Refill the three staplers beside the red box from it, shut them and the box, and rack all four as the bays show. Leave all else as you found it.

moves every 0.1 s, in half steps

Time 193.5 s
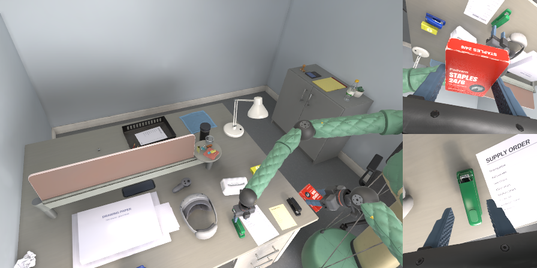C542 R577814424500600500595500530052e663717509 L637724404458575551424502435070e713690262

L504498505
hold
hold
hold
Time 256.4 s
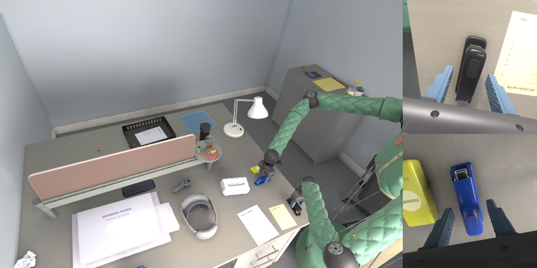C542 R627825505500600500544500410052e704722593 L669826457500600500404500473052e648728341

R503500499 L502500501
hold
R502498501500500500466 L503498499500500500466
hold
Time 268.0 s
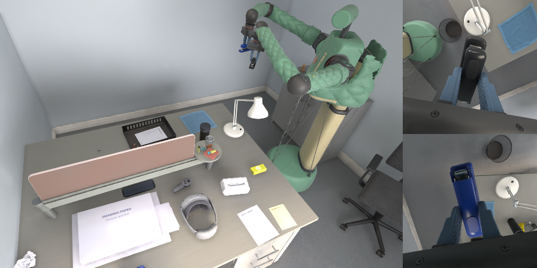C542 R600689710500600500557500418027e658651820 L605690651500600500405500532027e645662535

B504493506
B505490508
B507486511
B508483513
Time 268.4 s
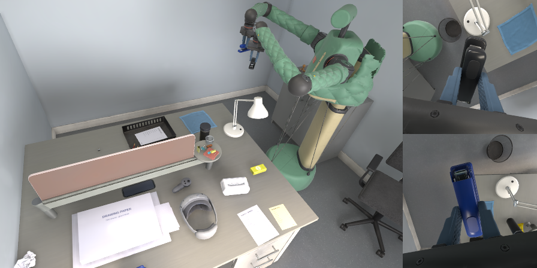C542 R597689710500600500559500419027e653651822 L604690651500600500404500529027e646662537

B509481515
B511478517
B513475520
B514472522
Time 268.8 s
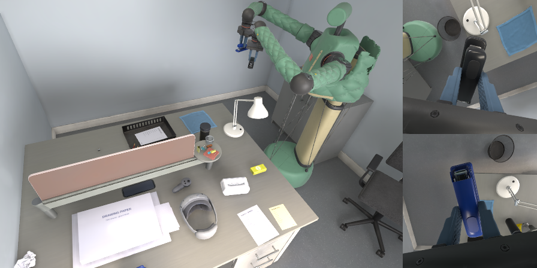C542 R593688710500600500563500423027e642651826 L603689652500600500403500524027e650662540

B515470524
B517466526
B518464528
B519462529
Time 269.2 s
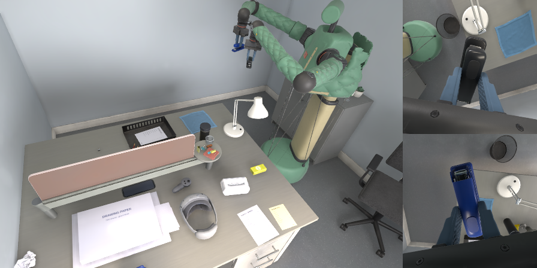C542 R585689711500600500569500428027e626651830 L599690654500600500401500517027e656662546

B520459531
B521458533
B523455536
B524453537
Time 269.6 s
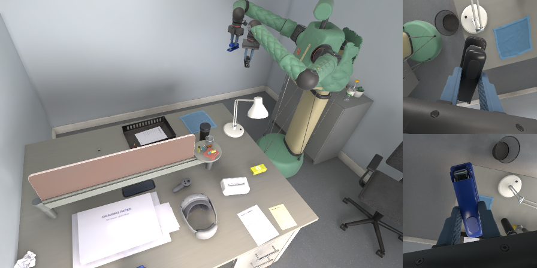C542 R575689712500600500576500435027e604651834 L595689656500600500400500507027e663662554

B526450539
B527448541
B527448541
B528446542
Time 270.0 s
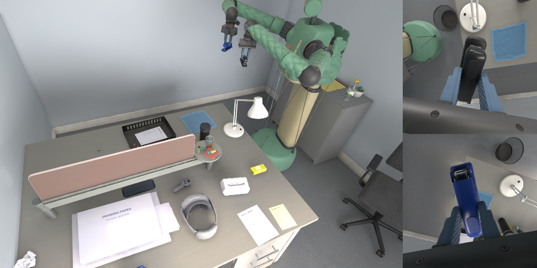C542 R565689711500600500582500443027e577651835 L590690658500600500400500496027e669662565

B529444544
B530443546
B530442546
B531439548
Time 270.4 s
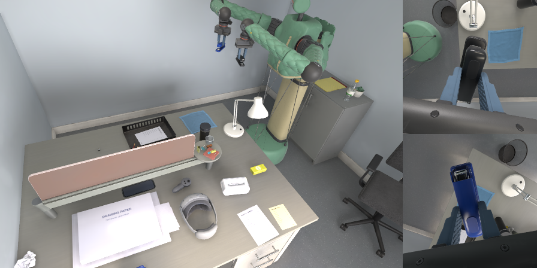C542 R550688707500600500590500457027e546651833 L584690659500600500402500481027e675662577

B532439548
B533437549
B533438549
B534436551
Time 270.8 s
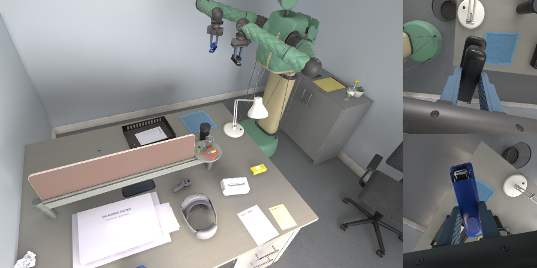C542 R538689703500600500595500468027e514651826 L578690660500600500405500469027e679662592

B534436551
B534434552
B533436550
B534435551
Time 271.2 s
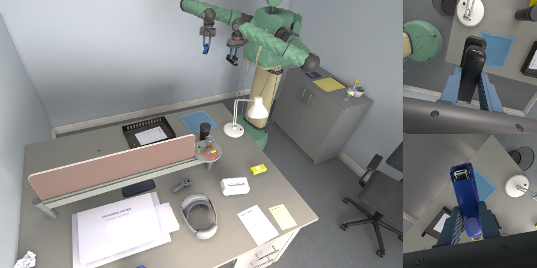C542 R523689695500600500599500485027e483651813 L570690659500600500412500453027e682662608

B535434553
B535434552
B534436550
B534436551
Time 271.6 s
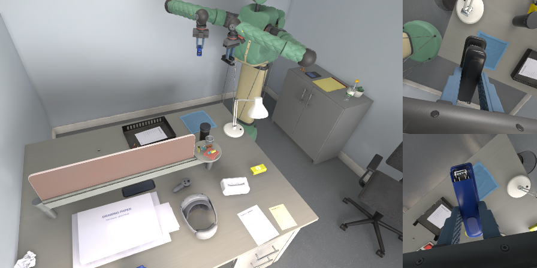C542 R511689686500600500600500501027e452651796 L563690657500600500421500439027e681662624

B534435552
B533437550
B534437550
B533439548
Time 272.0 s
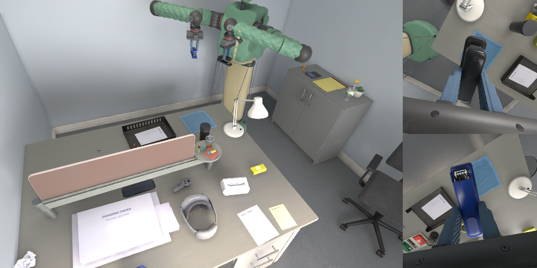C542 R501689674500600500599500517027e426651774 L557689654500600500431500428027e679662640

B532438548
B531439548
B531442546
B531442546
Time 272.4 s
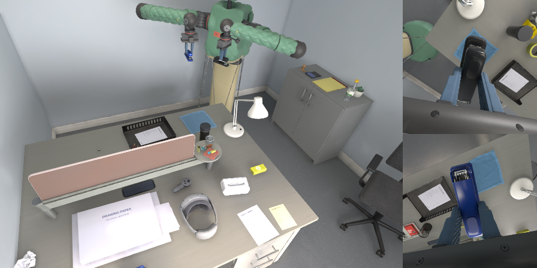C542 R493689663500600500595500531027e404651750 L551690651500600500442500419027e674662654

B529443545
B529444544
B527448541
B526450540
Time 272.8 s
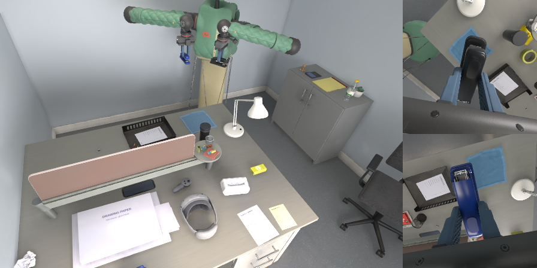C542 R487689651500600500590500543027e387651726 L546690647500600500453500411027e667662667

B525452538
B524453537
B523454536
B522456534
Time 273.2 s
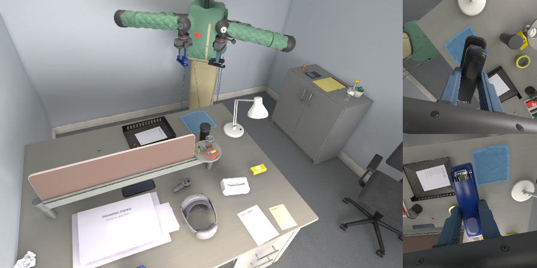C542 R484689640500600500585500553027e376651704 L543690643500600500464500407027e661662677

B521459532
B519462530
B518464529
B517466527
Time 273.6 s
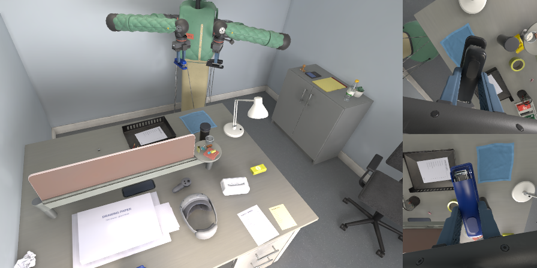C542 R482689631500600500579500561027e369651684 L540690639500600500473500404027e655662684

B516469524
B515471523
B513474520
B511477518
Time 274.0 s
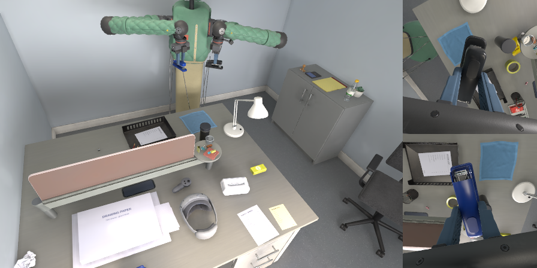C542 R481689624500600500575500566027e364651669 L539690636500600500479500402027e650662689

B510480516
B508482514
B507485511
B506489509
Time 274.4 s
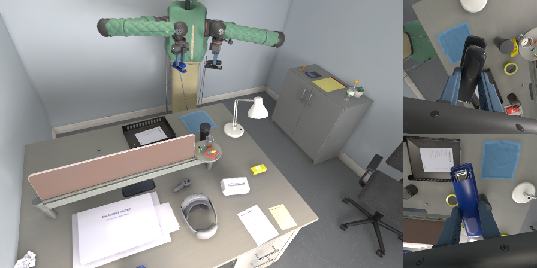C542 R481689621500600500572500569027e362651661 L538690635500600500483500401027e646662692

B504491507
B503494505
hold
B501498500
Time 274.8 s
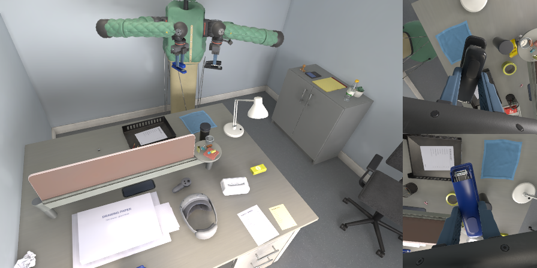C542 R481689619500600500571500570027e361651657 L537690634500600500485500401027e645662693

B502496499
B506493498
B509489497
B511485496
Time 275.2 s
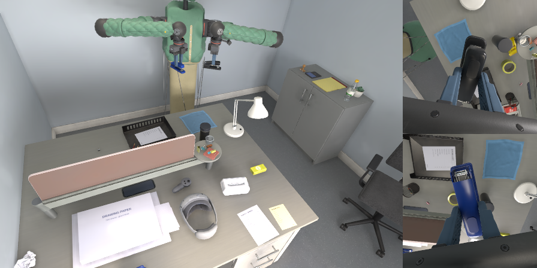C542 R477688617500600500571500570027e357651655 L534689632500600500485500401027e641662689

B513482495
B516479494
R499494506500500500500 B519476493
R500496504 B520474492
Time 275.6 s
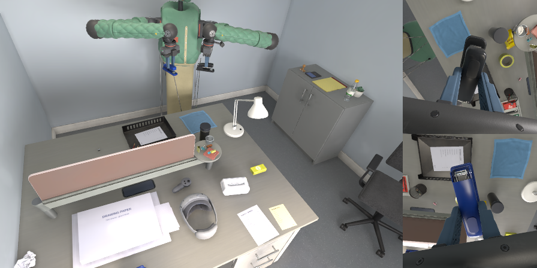C542 R465689609500600500573500569027e346651651 L522690623500600500483500401027e631662680

B522471491
B524469491
B525467491
B526465490
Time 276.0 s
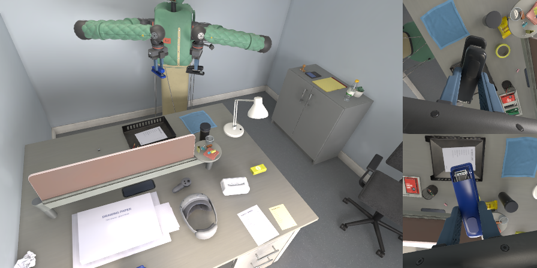C542 R447689599500600500575500567027e330651643 L505690612500600500480500402027e615662665

B528463489
B529462489
B529461489
B530460489
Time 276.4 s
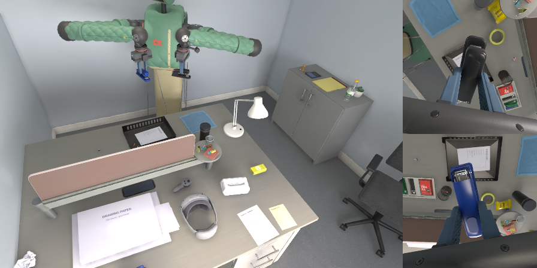C542 R425689587500600500577500564027e309651635 L483690598500600500477500403027e595662647

B529462489
B529462489
B528463490
B528462489
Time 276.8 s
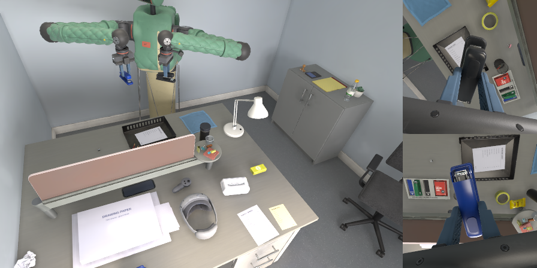C542 R402689576500600500579500562027e288651628 L460690585500600500474500403027e574662631

B527464489
B526466490
B524469491
B522471492
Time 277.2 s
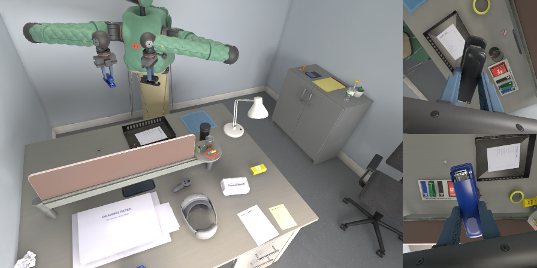C542 R383689567500600500580500559027e269651621 L441690574500600500471500404027e555662616

B520473493
B519475493
B516479494
B514482495
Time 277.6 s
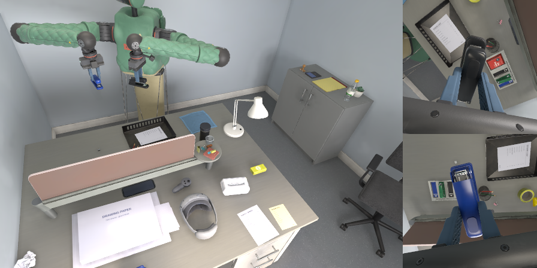C542 R366689560500600500582500558027e255651617 L424689566500600500469500405027e541662606

B512485496
B509488496
B506492497
B503496499
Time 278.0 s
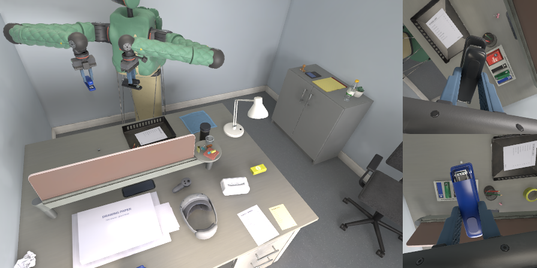C542 R358689556500600500582500557027e247651616 L416690562500600500468500405027e533662601

hold
hold
hold
hold
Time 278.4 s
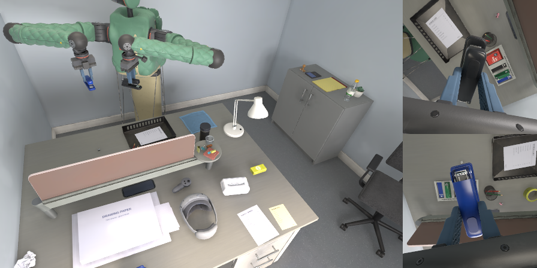C542 R358688557500600500582500557027e247651615 L417689562500600500468500405027e533662601

hold
hold
hold
hold
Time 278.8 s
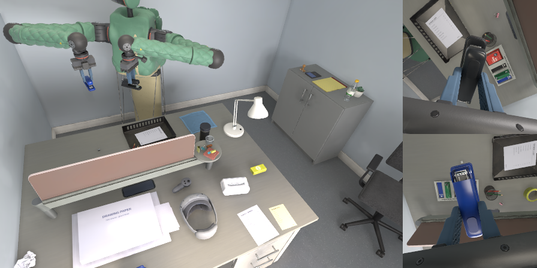C542 R358689556500600500582500557027e247651615 L416690561500600500468500405027e533662600

hold
hold
R496488502
R494484499
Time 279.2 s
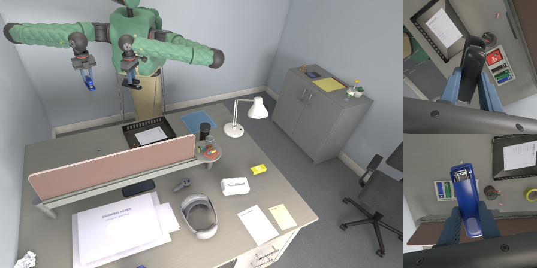C542 R358688556500600500582500557027e247651615 L417690562500600500468500405027e533662601

R487496490500502500500
R481522481
R474558470500504500500
R467588461e495554490
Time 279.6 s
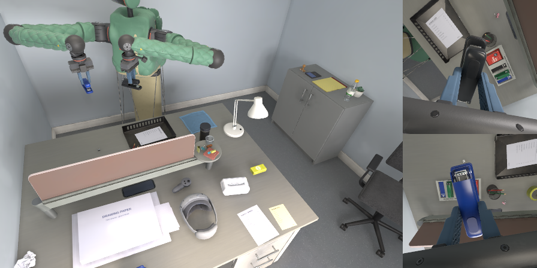C542 R355691553500600500583500556027e246654615 L417690562500600500468500405027e533662600

R463604457500504500500e494556491
R465602458498504499500
R466602460498506499500
R464604459
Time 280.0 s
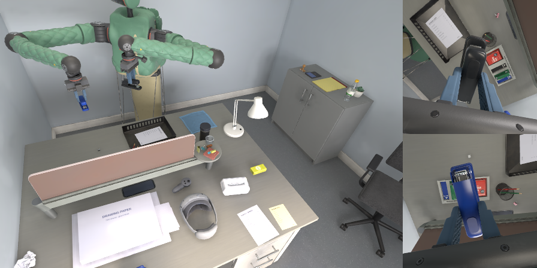C542 R347717542500600500585500552027e243666615 L416690561500600500468500405027e533662601

R465602458500504500500e505558489
R465602458499506502500e511554486
R465604458e514554485
R465606458498504499500e513560487
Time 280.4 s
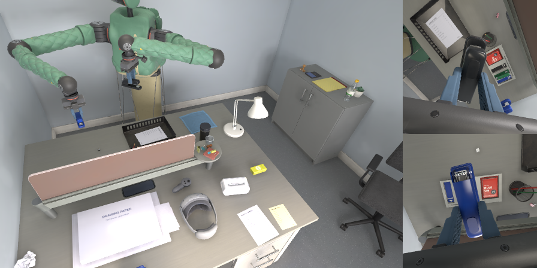C542 R340740532500600500587500550027e243677614 L416690562500600500468500405027e533662601

R466604456498506499500e514556488
R465600458
R467602459500504500500
R465602458500506500500
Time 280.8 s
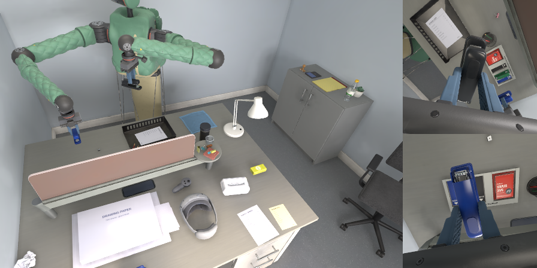C542 R332763522500600500589500546027e244689612 L416690562500600500468500405027e533662601

R466604456e533558480
R466602456497504501500e535556481
R468600457497506501500e541560478
R467600459e547564477
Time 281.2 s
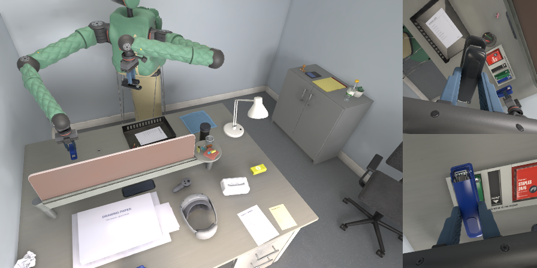C542 R326784513500600500590500544027e249700610 L416690562500600500468500405027e533662601

R470596461498504499500e548562478
R472588465498504499500e551560477
R481566477e545548480
R488538488
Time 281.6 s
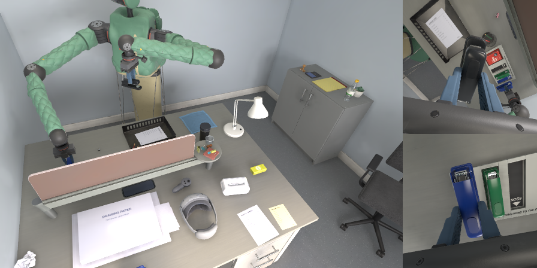C542 R319807504500600500591500541027e256710608 L416690562500600500468500405027e533662601

R496512495
R499500502500502500500
hold
hold
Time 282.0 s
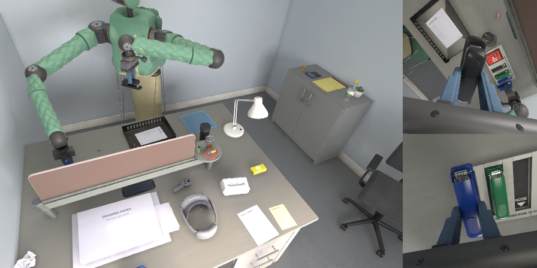C542 R319809504500600500592500540027e256711608 L416689562500600500468500405027e533662601

hold
hold
R500496500 L497498501
hold
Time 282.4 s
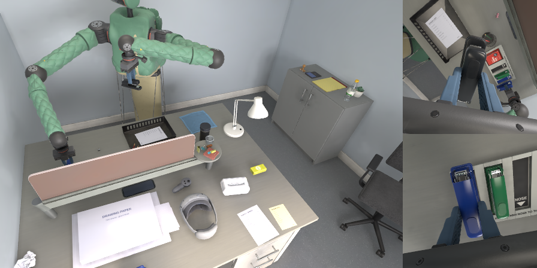C542 R319809503500600500592500540027e257712607 L416690561500600500468500405027e533662601

hold
hold
R503506495495500497500
R507518485490500497500
R510530480489500495500
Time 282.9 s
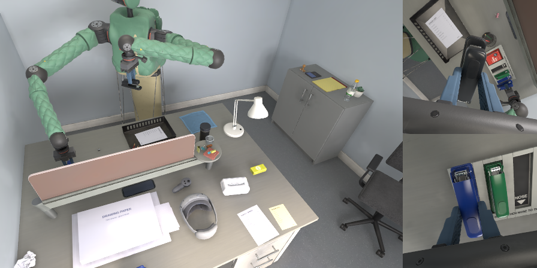C542 R319810502501600498592500540027e257713607 L416690561500600500468500405027e533662601

R509536477487500494500
R506534487490500497500
R502528497
R501518503e527518491
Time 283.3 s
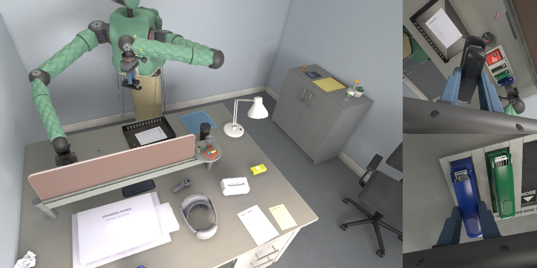C542 R321819498504599491592500540027e260719607 L416690561500600500468500405027e533662601

R498512508
R495504509
R495502511
R498502508504500500500
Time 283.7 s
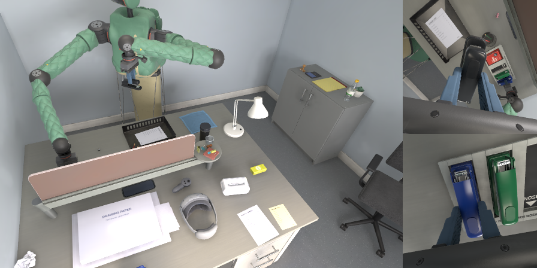C542 R321822499504599491592500540027e259719608 L416690561500600500468500405027e533662601

R498502503506500501500
R500504500507500504500
R500504500509500505500
R502504501507500504500
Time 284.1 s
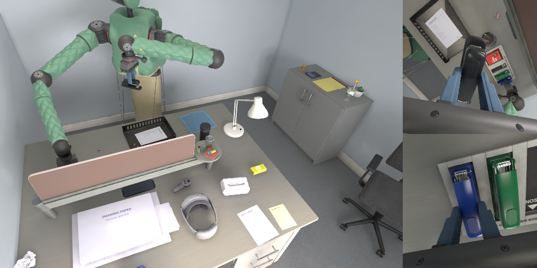C542 R321823499502600495591500540027e263720606 L416690561500600500468500405027e533663601

R500502500505500503500
R500502500503500502500
hold
R496498502502500501500
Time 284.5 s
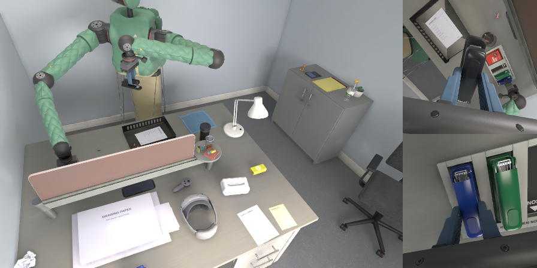C542 R321824499500600499592500540027e266721604 L416690561500600500468500405027e533662601

hold
hold
R499498502500500500515
hold
hold
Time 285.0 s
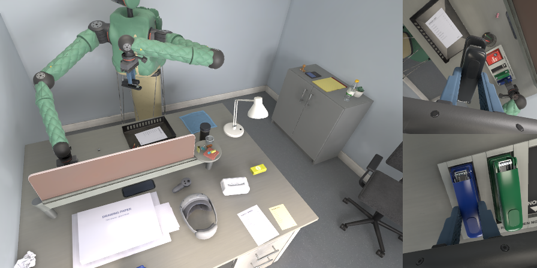C542 R321824499500600500592500540027e267721604 L416690561500600500468500405027e533662601

hold
R499494502
R499486502
R498472503 L498494503
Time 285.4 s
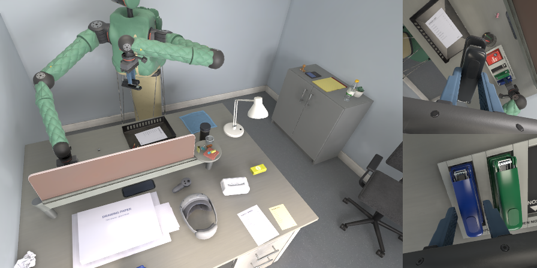C542 R321824498500600500592500540042e267720604 L416690561500600500468500405027e533662601

R496452507 L496486502
R494432510e493472496 L493482500
R484412518e477462503 L484492492500504500500
R475402529500500500510e462458512 L474514482500510500500
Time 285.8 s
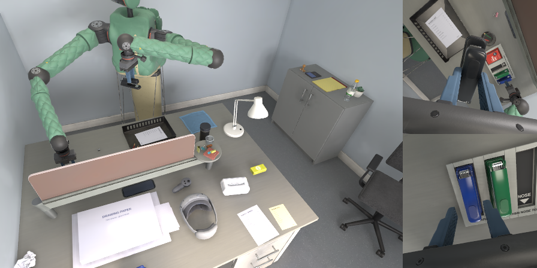C542 R320810500500600500592501540042e260713606 L415688560500600500467500406027e531662599

R466400540e449452523 L459548471500514500500
R463396545501500498500e446452528 L450578463500516500500
R459392548e446452531 L448594459498518499500
R459392548e451456531 L446594458497520501500
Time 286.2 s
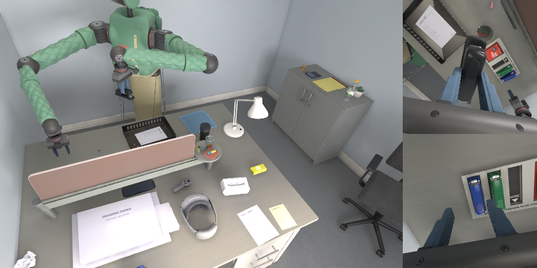C542 R313791508500600499592500540052e244700614 L407701553500600500457501410027e523668592

R462392547e454456533 L448594459499520502500
R464392548e461456530 L450592458500518500500
R464392548 L449594457500518500500
R467404543 L448594459497518501500
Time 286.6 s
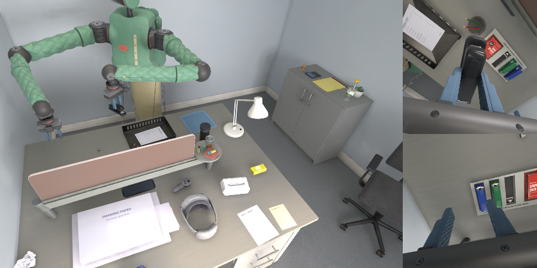C542 R305768518500600499592500540052e232689624 L395722543501600501445501417027e513678585

R476430532 L449596460497520501500e440550468
R485454521e495486504 L450594458499520502500e434548469
R494478510 L450592455499518502500e433550471
R501488503 L450596455500518500500
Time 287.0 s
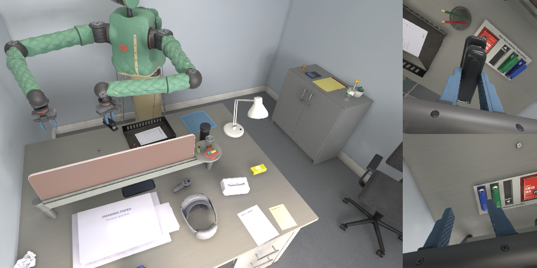C542 R299755524500600500592500540052e227684628 L382746533500600500432500427027e501688579

L452596457500518500500
L452594457499520502500
L452592459497518501500e424552482
L450594458497518501500e419548483
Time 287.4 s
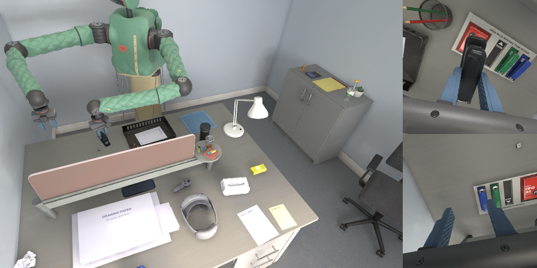C542 R299755524500600500592500540052e227684628 L371768523500600501422501437027e487699575

L449592457499520502500
L450592458499518502500
L450596455499518502500
L452594457497518501500e400554495
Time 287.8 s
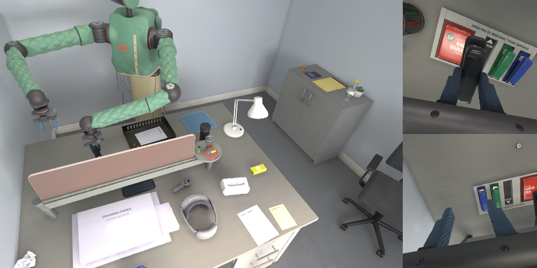C542 R299755524500600500592500540052e227684628 L361786514500600501415500447027e470709573

L456588461497518501500
L461578464497516501500
L476558478500510500500
L488532488500506500500
